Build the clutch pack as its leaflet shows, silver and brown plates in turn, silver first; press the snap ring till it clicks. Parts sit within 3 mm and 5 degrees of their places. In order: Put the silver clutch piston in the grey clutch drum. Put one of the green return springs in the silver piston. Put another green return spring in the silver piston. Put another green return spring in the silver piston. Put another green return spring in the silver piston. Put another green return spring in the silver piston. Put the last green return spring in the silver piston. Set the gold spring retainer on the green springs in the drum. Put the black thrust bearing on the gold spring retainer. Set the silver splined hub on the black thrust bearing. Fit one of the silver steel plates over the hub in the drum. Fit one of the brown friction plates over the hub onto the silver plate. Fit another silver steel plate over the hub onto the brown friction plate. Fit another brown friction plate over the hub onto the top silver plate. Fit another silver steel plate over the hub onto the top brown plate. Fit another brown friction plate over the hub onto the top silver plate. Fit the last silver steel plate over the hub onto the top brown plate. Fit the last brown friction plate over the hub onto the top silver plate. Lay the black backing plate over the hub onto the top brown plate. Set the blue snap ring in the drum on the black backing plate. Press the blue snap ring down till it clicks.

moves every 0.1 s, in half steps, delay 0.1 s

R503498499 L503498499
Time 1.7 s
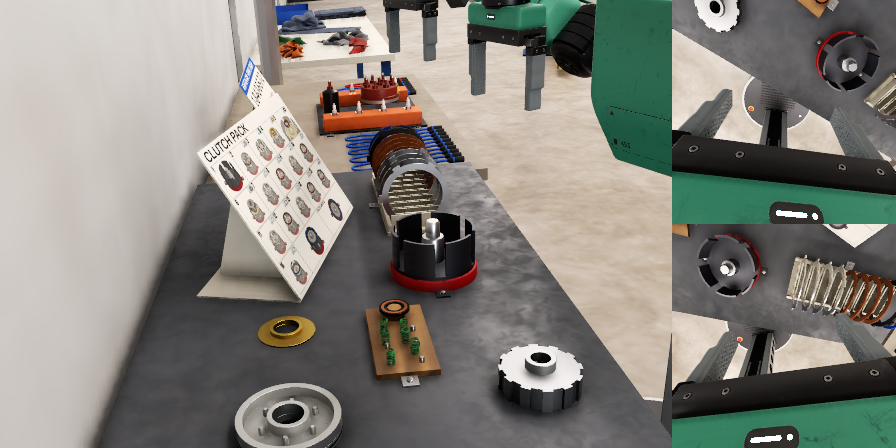C523 R533556575500600500457499590110e553517665 L558561500500600500457500590110e619519430

B500500495
B501500483
B503501467
B505501452
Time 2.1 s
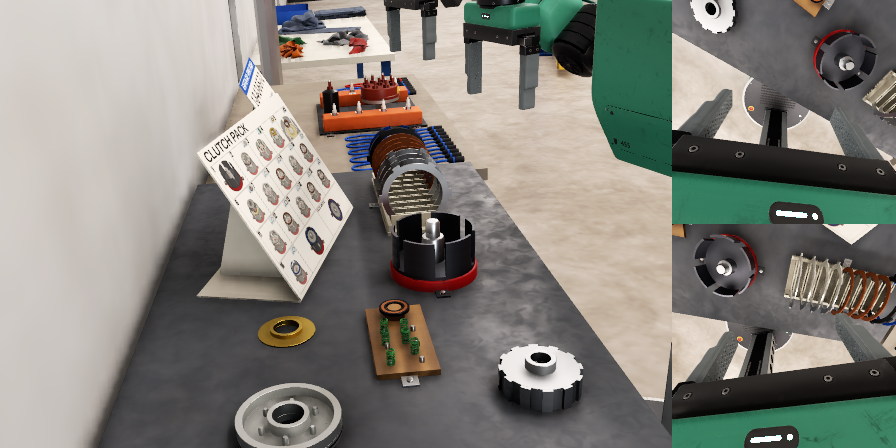C523 R534556579500600501460499592110e555517667 L556561503500600500460500592110e616519431

B506501440
B506500432
B506501430
B506501432
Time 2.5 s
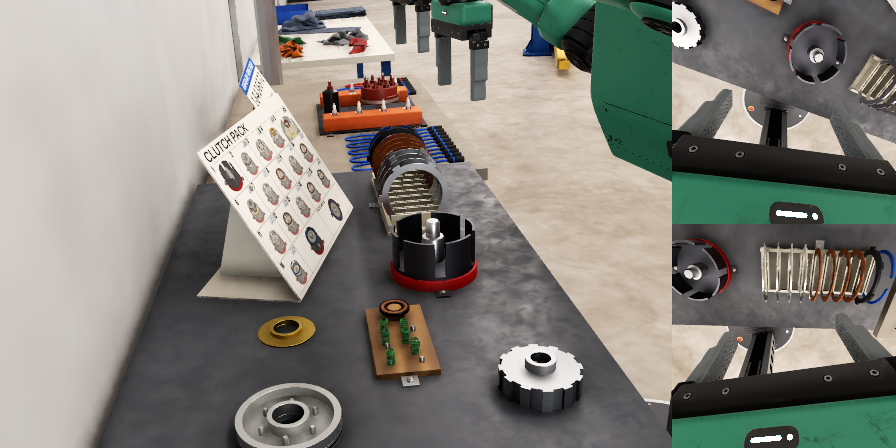C523 R536557602500600501477499597110e572517683 L545562523500600500477500597110e593519440

B505501439
B504500450
B503500465
B502500482
